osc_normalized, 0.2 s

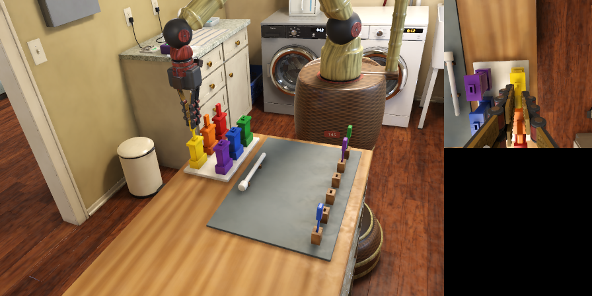R 588 -405 185, 0 0 -100, -9 -100 0, 11. Base. Camera 1490 108 708, -77 -36 -53, -36 93 -10

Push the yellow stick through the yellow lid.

[-0.001, 0.001, -0.134, 0.000, 0.000, 0.000, 1.00, 0.000, 0.000, 0.000]
